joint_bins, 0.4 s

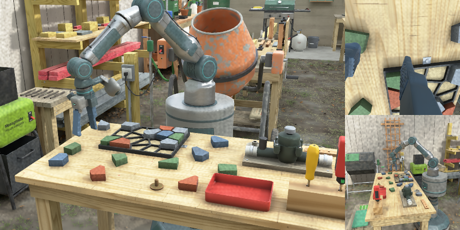R joints 46 40 88 -2 60 -103, 429 -420 73, -13 9 -99, -84 52 15, 70. Torso joints 132. Base. Camera 1851 46 625, -94 -9 -33, -10 100 -1

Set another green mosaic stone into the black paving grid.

126 159 73 130 153 147 199 128 128 128 128
